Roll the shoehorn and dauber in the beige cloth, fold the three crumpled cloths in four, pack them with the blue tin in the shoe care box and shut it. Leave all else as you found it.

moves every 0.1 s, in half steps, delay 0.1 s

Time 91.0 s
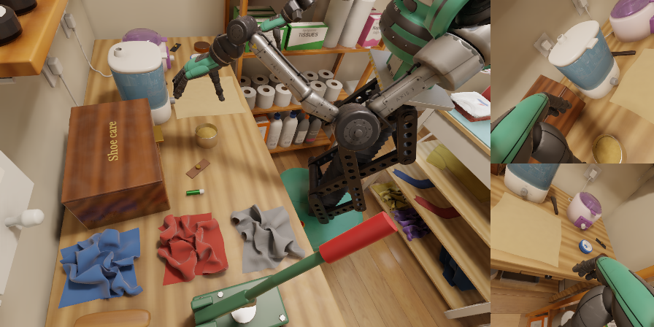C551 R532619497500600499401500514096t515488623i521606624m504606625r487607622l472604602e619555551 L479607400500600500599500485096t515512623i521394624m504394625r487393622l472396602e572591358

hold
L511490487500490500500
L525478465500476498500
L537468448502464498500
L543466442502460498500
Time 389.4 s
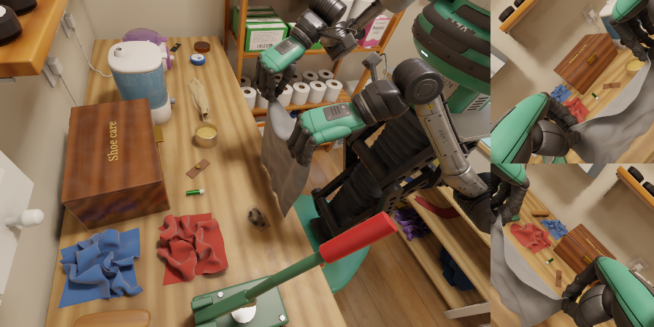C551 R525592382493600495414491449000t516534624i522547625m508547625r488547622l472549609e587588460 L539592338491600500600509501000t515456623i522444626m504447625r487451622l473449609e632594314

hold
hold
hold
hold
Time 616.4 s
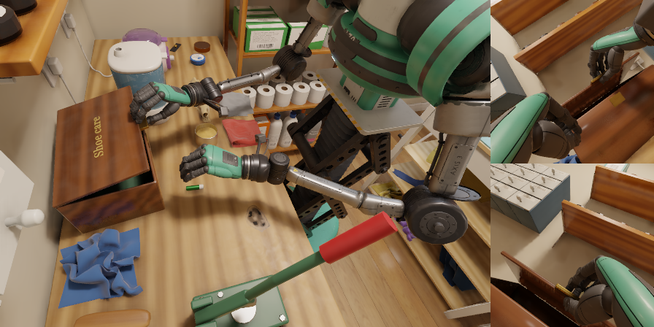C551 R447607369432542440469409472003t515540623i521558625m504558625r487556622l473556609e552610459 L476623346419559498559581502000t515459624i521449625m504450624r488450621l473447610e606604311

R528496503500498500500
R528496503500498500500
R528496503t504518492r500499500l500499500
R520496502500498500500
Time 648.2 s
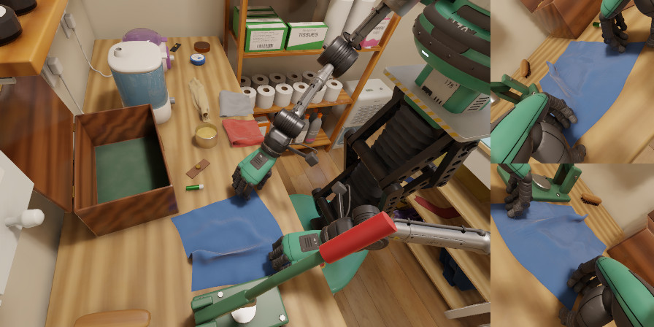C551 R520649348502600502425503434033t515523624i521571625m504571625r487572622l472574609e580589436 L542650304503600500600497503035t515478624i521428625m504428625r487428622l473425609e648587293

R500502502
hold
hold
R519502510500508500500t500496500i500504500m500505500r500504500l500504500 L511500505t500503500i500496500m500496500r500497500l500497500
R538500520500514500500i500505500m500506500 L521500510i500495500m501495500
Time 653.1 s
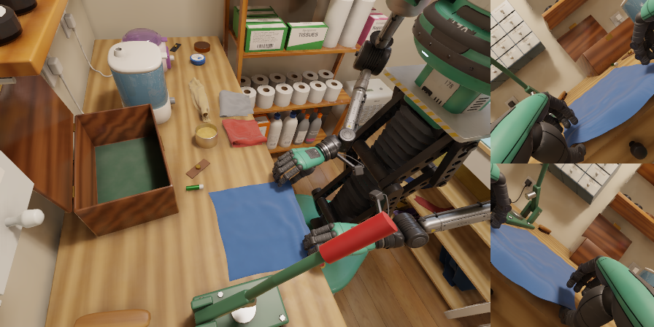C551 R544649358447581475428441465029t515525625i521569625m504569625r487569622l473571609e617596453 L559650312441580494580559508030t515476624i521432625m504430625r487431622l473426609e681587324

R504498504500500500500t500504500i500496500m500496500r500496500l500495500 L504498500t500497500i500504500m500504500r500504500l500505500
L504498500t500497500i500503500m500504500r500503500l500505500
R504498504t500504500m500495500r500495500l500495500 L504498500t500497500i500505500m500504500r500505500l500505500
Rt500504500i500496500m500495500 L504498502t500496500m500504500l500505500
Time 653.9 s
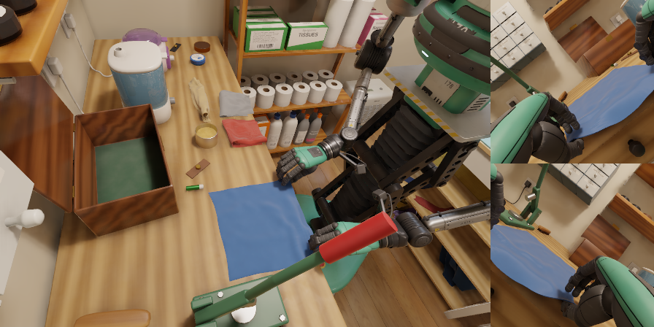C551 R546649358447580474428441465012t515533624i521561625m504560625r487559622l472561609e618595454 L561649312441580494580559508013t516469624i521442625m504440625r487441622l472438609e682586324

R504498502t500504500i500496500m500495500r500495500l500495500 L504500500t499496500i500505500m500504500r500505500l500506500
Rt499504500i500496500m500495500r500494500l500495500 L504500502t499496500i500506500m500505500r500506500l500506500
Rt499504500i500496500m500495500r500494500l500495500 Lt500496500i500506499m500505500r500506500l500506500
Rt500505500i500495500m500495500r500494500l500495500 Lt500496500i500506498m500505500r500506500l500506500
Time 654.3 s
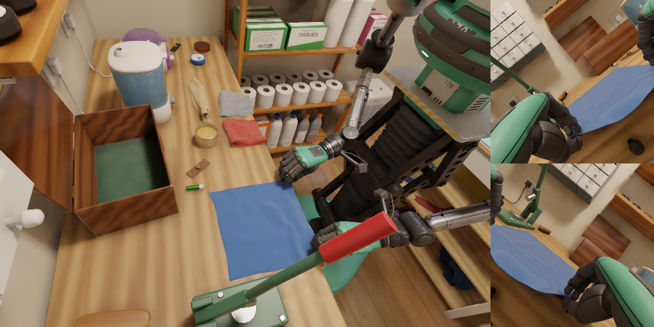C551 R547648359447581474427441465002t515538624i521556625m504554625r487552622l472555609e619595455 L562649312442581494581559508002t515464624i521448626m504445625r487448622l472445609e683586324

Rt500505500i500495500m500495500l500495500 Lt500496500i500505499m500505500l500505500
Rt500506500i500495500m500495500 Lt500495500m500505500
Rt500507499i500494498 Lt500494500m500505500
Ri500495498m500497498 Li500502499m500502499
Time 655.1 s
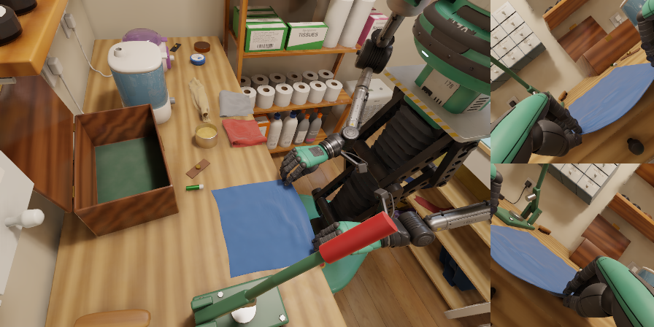C551 R547648359447581474427441465000t515542625i521552626m504549626r487547622l472549609e619595455 L562649312442581494581559508000t515460625i521450625m504450626r487453622l472451610e683586324

Li497516493
Lm501510495
hold
hold
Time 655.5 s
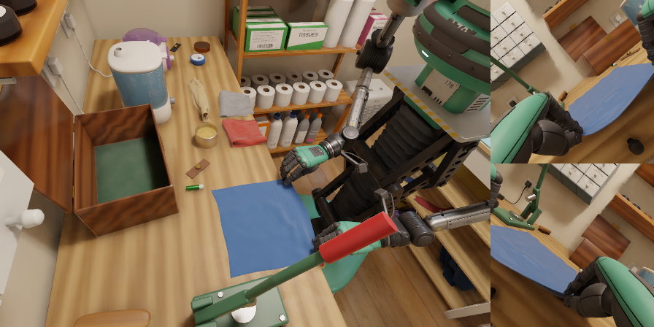C551 R547648358447581474427441465000t514542625i519552626m503549626r487547622l472549609e619595455 L562649312442581494581559508000t516459625i523452625m505451626r487453622l472451610e683586324

hold
R495476507505498485500e499496514 L495472494505504487500
R489448509507494473500e493492527 L491446493508508475500
R485432509507494473500e481490530 L488430497507506473500
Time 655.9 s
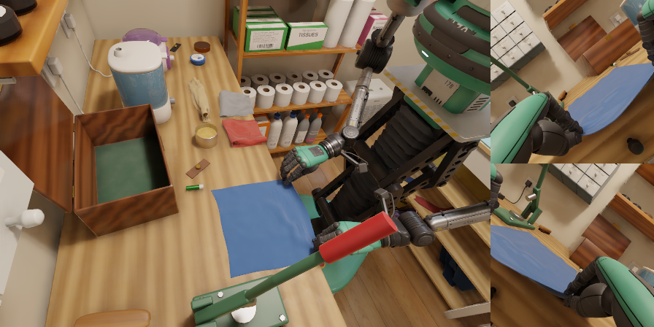C551 R546646359452584475424446463000t514542625i519552626m503548626r487547622l472549609e618594457 L561646311446584496584554508000t516459625i523452625m505451626r487453622l472451610e684584315

R483436512508496479500 L488438505504502476500
R483440516510500481500 L487438509502500480500
R484438518510500479500 L485438511502500478500e478488442
R480434526512500477500 L484432520502500476500e464496441
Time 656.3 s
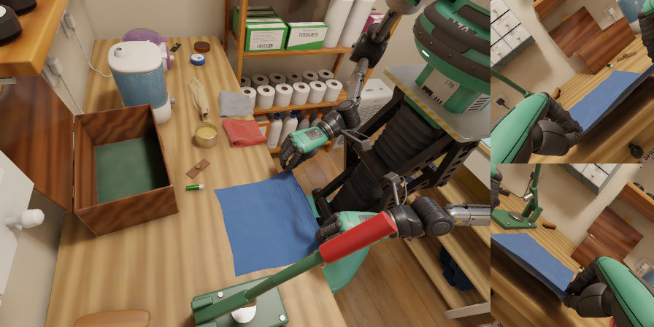C551 R544633361466592479418460459000t514542625i520552626m503549626r487547622l472549609e612593461 L560634313460592500591540508000t516458625i523451625m505450627r487453622l472451610e682580303

R477428534514500475500 L481426528501500470500e449506449
R478426540515502470500 L481424534503500468500
R478422542515502470500 L481422536503500468500
R480424548517500470500 L484424542501500468500
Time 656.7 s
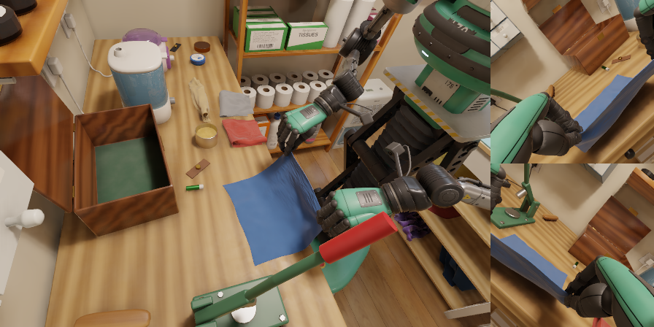C551 R541619368484598487413479456000t514543625i520553626m503549626r487547622l472549609e602591463 L557620319479598503598521508000t516458624i523451625m505450627r487453622l472451610e670583295

R483424554515500472500 L486424546501500468500
R485424556515502472500 L489422549501500468500
R489424555515502472500 L491424549503500470500
R501426550516502474500e444488483 L502426546501500472500
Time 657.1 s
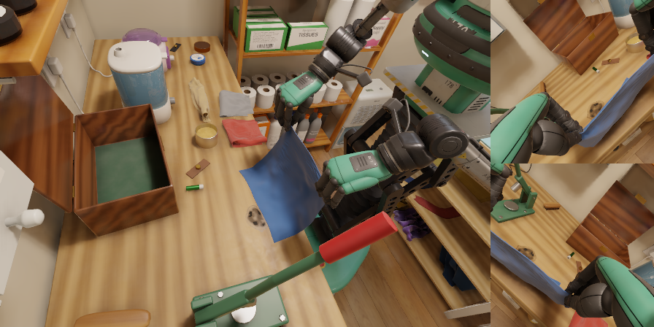C551 R540604378502600497411500454000t514543625i520553626m503549626r487547622l472549609e592590461 L555605329501600504600499508000t516458624i523451625m505450627r487453622l472451610e648589297

R512436545514502477500 L516436539502500474500
R521470532510502483500 L525470526500500480500
R524506520507502489500 L525504514
R517518510 L518516504500500496500
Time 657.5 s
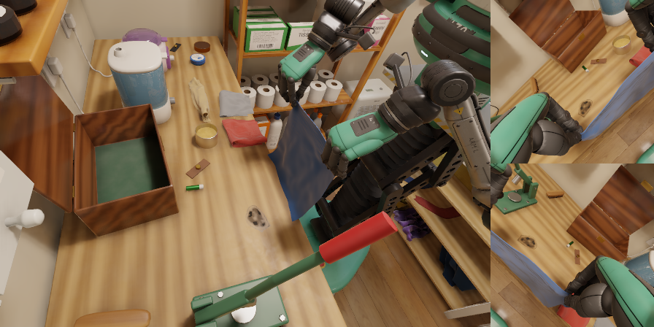C551 R543595385516599504412516455000t514543625i520553626m503549626r487547622l472549609e587589460 L559595336516599505598484508000t516457624i524450625m505450627r487453622l472451610e637591300

hold
L500502496
hold
hold
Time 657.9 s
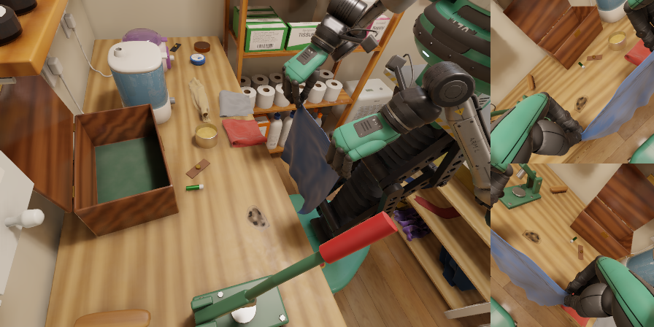C551 R545596386517598505413517455000t514543625i520553626m503549626r487547622l472549609e588589460 L561597337516599505598483508000t516457624i524450625m505450627r487453622l472451610e639591300

hold
hold
hold
L498500496
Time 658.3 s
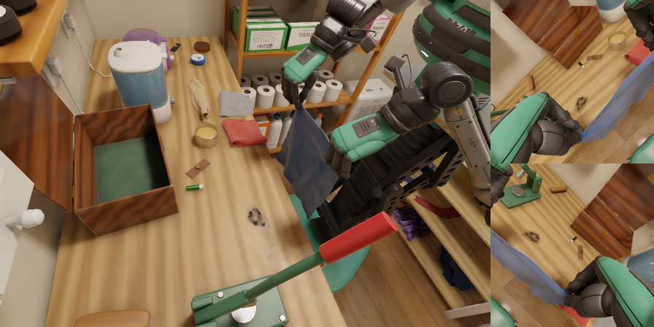C551 R545596386517598505413517455000t514543625i520553626m503549626r487547622l472549609e588589460 L561597337517598505598483508000t516457624i524450625m505450627r487453622l472451610e639591300

hold
hold
R492538503498502504500 L493536495498500504500
R486572501497502508500 L487572493499500508500
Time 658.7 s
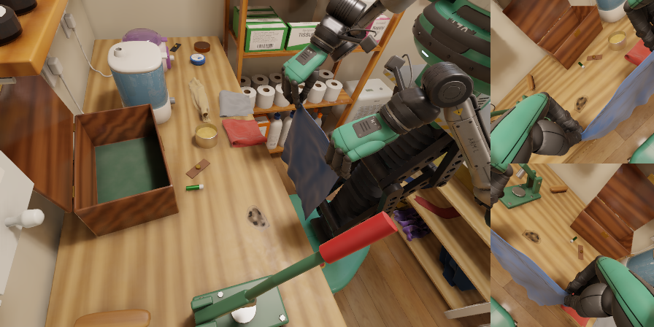C551 R545597385517598505412517455000t514543625i520553626m503549626r487547622l472549609e589589461 L560597337516599505598483508000t516457624i524450625m505450627r487453622l472451610e640591300

R461586496495502511500 L462584486499500510500
R432572486495502513500 L434570478499500514500
R410560481493502515500 L411556470498500516500
R401552477493502515500 L403550469498498516500
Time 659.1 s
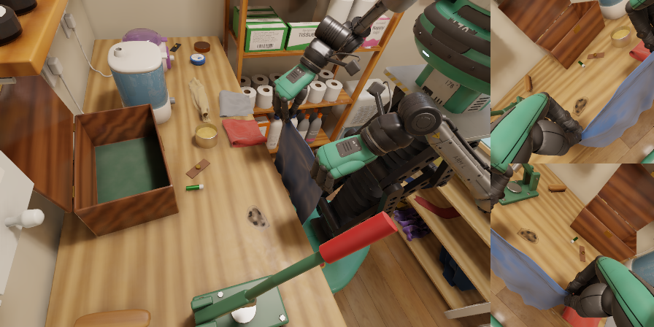C551 R536611383510599501412510454000t514543625i520553626m503549626r487547622l472549609e592589463 L552612335509599505599490508000t516457624i523451625m505450627r487453622l472451610e643591300

R399544477493502515500 L403544469498498516500
R401540477493502515500 L403540469498500518500
R403538477495502515500 L404536467498500516500
R402540479495502513500 L402536467497500514500
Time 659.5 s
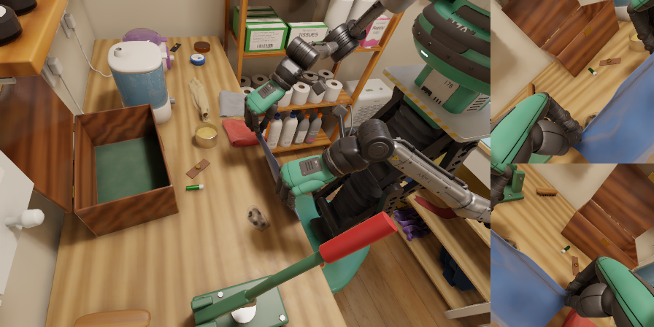C551 R517620377502600496411500454000t514543625i520553626m503548626r487547622l472549609e586589457 L532621329499600504600500508000t516458624i523451625m505450627r487453622l472451610e634591301

R399536477 L400534467
R397534478 L401532469
R399528477 L403526469
R412522482 L413520472
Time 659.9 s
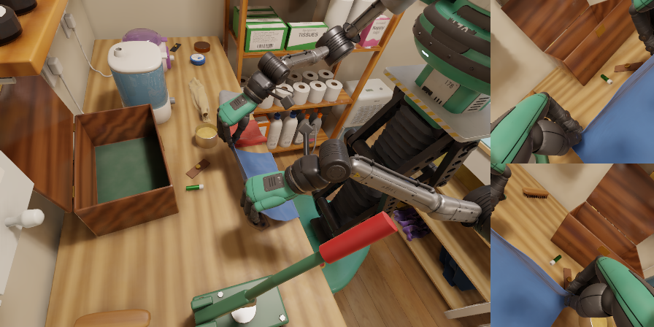C551 R498627372498600494411496454000t514543625i520553626m503548626r487547622l472549609e577587446 L513627324495600503600504508000t516458624i523451625m505450627r487453622l472451610e620588304

R457506494502502502500 L458504486500500500500
R509492509502502500500 L512490501500500498500
R550484521504502498500 L553484511
R569486526504502498500 L570486517500498496500
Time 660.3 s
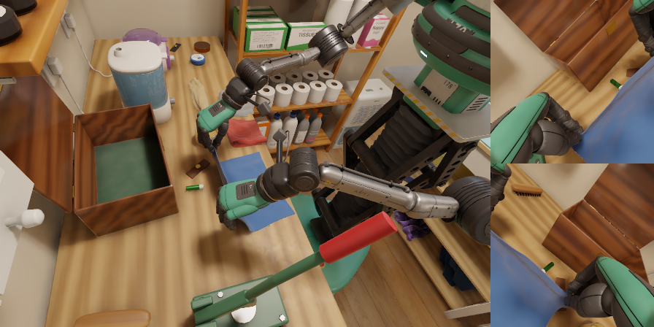C551 R492627370499600495411497454000t514543625i520553626m503548626r487547622l472549609e575586445 L508628322497600504600503508000t516458624i523451625m505450627r487453622l472451610e618588304

R573498527505502493500 L574496519499500492500
R571510525507502489500 L572508517499500488500
R565520524503502494500 L566520516499500494500
R556524523500502502500e542508542 L559524512500500502500
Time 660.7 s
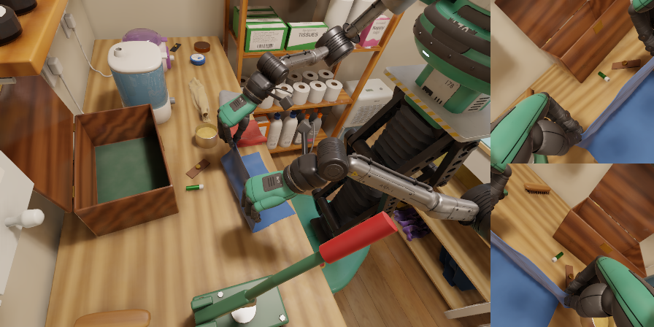C551 R507626375504600497411502454000t514543625i520553626m503549626r487547622l472549609e583589452 L522627326502600504600498508000t516458624i523451625m505450627r487453622l472451610e629591303

R538518516 L541516508
hold
hold
hold
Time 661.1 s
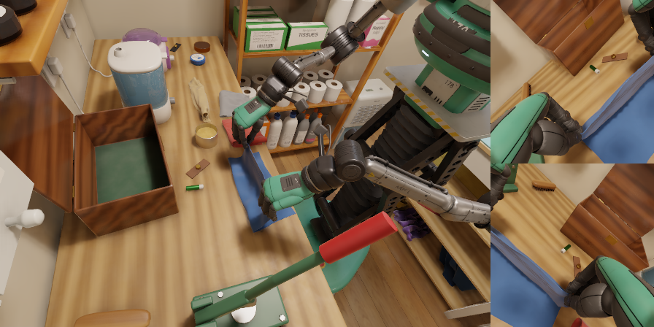C551 R514629377502600496411500455000t514543625i520553626m503548626r487547622l472549609e587589456 L529630328500600504600500508000t516458624i523451625m505450627r487453622l472451610e634591303

hold
hold
hold
R505508510499498510500 L508508501495498509500
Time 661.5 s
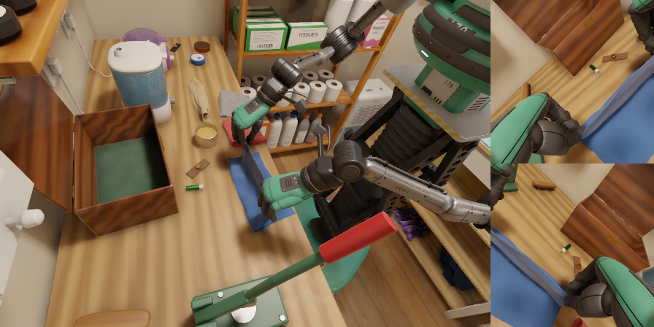C551 R513629376502600497411500455000t514543625i520553626m503548626r487547622l472549609e587589456 L529630328500600504600500508000t516458624i523451625m505450627r487453622l472451610e634591303

R507518511498496516500 L517516506494494517500
R511524515496496520500 L523522512492492521500
R511522515494496521500 L523520512492494521500
R512524517494496521500 L525522514492494521500
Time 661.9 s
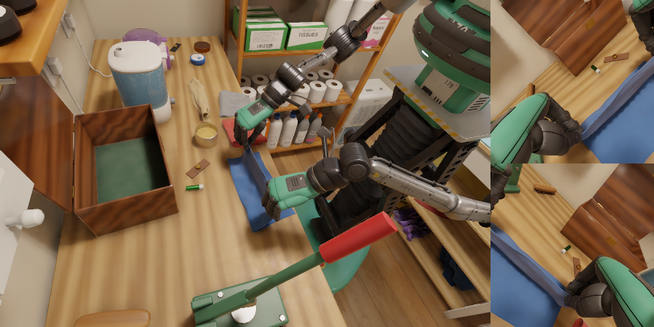C551 R515632378492600494413490452000t514543625i520553626m503548626r487547622l472549609e593590461 L532633330490599500599510512000t516458624i523451625m505450627r487453622l472451610e643593306

R512526517492494519500 L525524512494494521500
R512528517492494519500 L525526512496494520500
R514530517490494519500 L525528512496494520500e553502527
R514536517486494523500 L529536513495492527500e561502544
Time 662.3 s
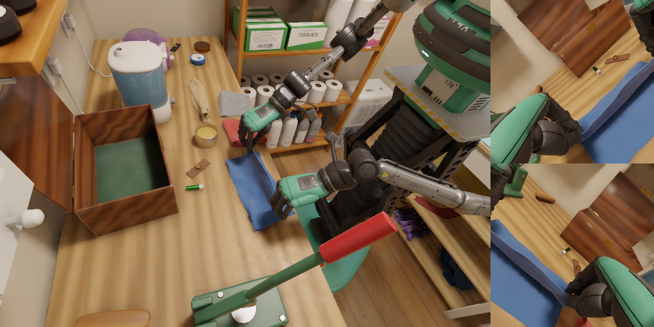C551 R517636380480597487417476449000t514543625i520553626m503548626r487547622l472549609e600590466 L536637332477597497596524515000t516458624i523451625m505450627r487453622l472451610e653594310

R516544519484492526500 L533542513493490531500e569502566
R516542517486494523500 L531540511495492529500
R513534515490496517500 L523532510494496521500
R507520509 L513520505
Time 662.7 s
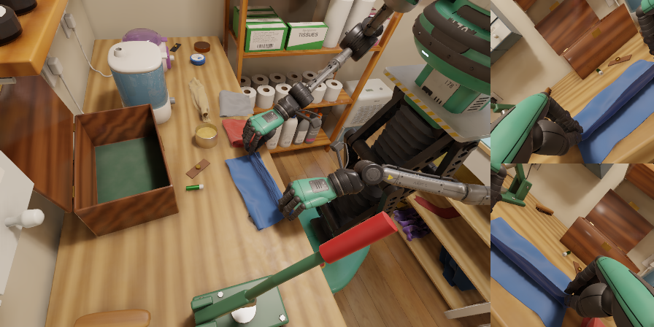C551 R520643382466591477425459449000t514543625i520553626m503548626r487547622l472549609e610591467 L541644335459591492589541520000t516458624i523451625m505450627r487453622l472451610e664594322

hold
hold
hold
L500502498
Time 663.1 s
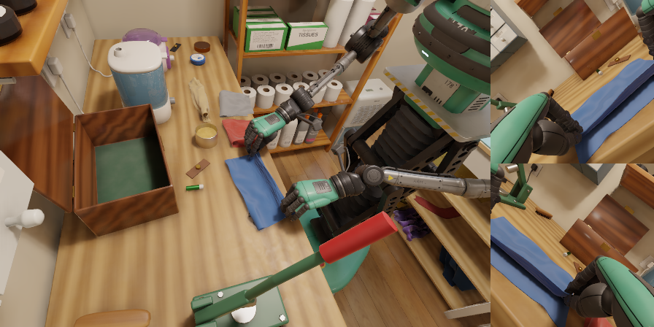C551 R520645382464590475426456449000t514543625i520553626m503548626r487547622l472549609e612591466 L542646336457590491588544519000t516458624i523451625m505450627r487453622l472451610e665594324

R499502506502502498500t504526488i500484493m502493496r500502500l500501500 L500502498500500498500t502475488i496514494m499508495r500499500l500499500
R501504506505502493500t503512495i501493497m501501498r500507500l499505500 L502502498501500492500t500488494i497504498m499501497r500494500l499495500
R500504504509500489500t501496499i500504499m500509500r500512500l499510500 L502502498503500488500t499503499i498493500m499492499r501494499l499491500
R498504504509500489500t499490500i499507499m500511500r500509500l500513500 L502502498502500484500t499509500i499489500m500489499r500489500l500487501
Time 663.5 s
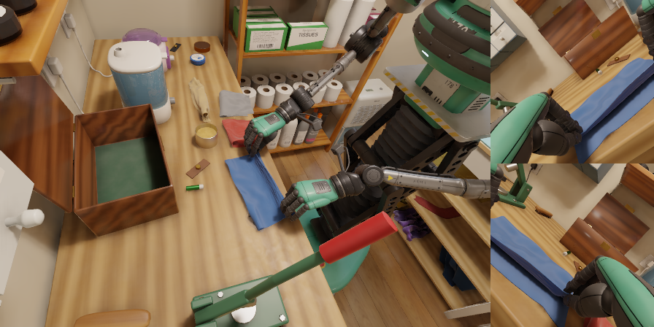C551 R521645382467591477424459449000t516544624i523554626m504550625r487551622l472552609e609590467 L543646336460591492589541520000t515458624i522450625m504449626r487450622l472449609e664594322

R499502506509500487500t499494500i498500499m500505500r500503500l500504500 L502502498502500484500t501503501i499495499m500497500r500496500l500496500
R504502504511500485500t499491501i499505500m500506500r500505500l501505500 L504500502504502482500t501507501i500493499m500495500r500493500l500494499
R504500504512500483500t500490500i500509500m500509500r500509500l500508500 L504500502504500482500t500509500i500491500m500492500r500490500l501494499
R504500504512502483500i500510500r501509500l500508500 L504498502504500480500t500510500i500490501m500490500l500492500
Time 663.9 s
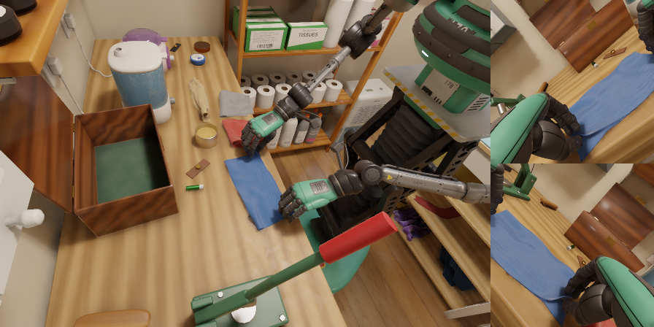C551 R521646383475596483421470446010t515534625i521559625m504559625r487559622l472561609e603589469 L544646336471596494593530520009t515465625i521441625m504441625r488441621l472439609e661594318

R504500504511500485500t500498500i500502500m500502500r500503500l500503500 L506500503504500482500t500502500i500498501m500498500r500497500l501497500
R506500503509500485500t500496500i500504500m500504500r500505500l500504500 L506500503504502484500t500504500i500496500m500496500r500496500l500494500
R506500503509500487500t500491500i500508500m500509500r500509500l500509500 L506500503503500486500t500509500i500492500m500492500r500491500l500489500
R507500505509500487500m500509500r500509500 L506500501503500486500m500491500l500490500
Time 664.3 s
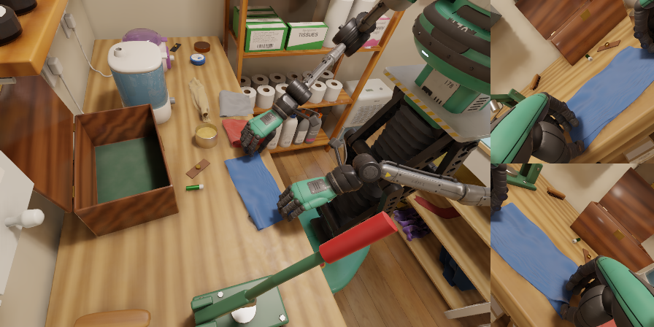C551 R523646384486599490418483445025t515527624i521566625m504567625r487567622l472569609e599588470 L545647336483598497596517521024t515472625i521434626m504434625r488433621l472431609e658595316

R511500507507500489500t500498500i500502500m500502500r500502500l500502500 L512500503503500486500t500502500i500499500m500499500r500499500l500499500
R517502512507500489500t500496500i500504500m500503500r500504500l500504500 L520502504503500488500t500503500i500497500m500497500r500497500l500497500
R524502516505500491500t500496500i500504500m500504500r500504500l500504500 L527500505501500492500t500503500i500497500m500496500r500497500l500497500
R524498516i500505500 L529498505502500496500t500505500i500495500m500494500r500495500l500495500e517494490
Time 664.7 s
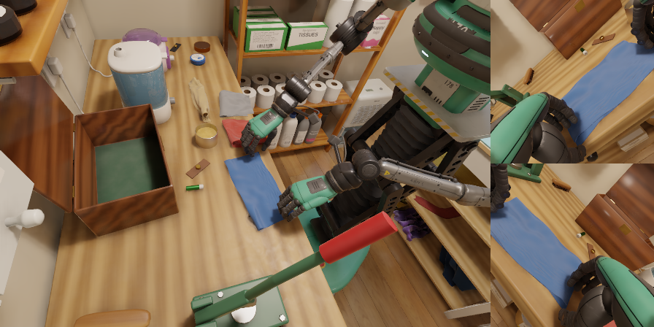C551 R526646386493600496418492444039t515520624i521574625m504574625r487574622l472577610e598587471 L549647337492600498597508521037t515479625i521427626m504427625r488426622l472424609e658595315

R517484512 L522486504m500497500r500497500
R509464505502500498500e492488517 L510466503502500496500
R496454496502498498500 L494454501502508496500
R485456487502494498500 L476454498500520496500
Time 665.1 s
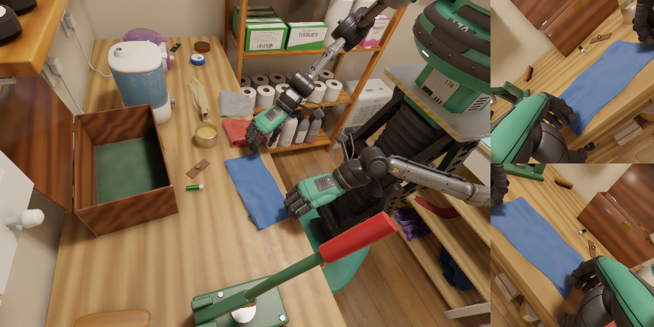C551 R529642388495600497417494444046t514517624i521577625m504577625r487577622l472579609e597585474 L552642338494600499598506521045t515483625i521423626m504423625r488422622l472421609e659594313

R476462480502490498500 L464462497500532498500
R476466476502488498500 L460464500500536498500
R475466474502488498500 L462464500500536498500
R476464476502490498500 L464464499500536498500
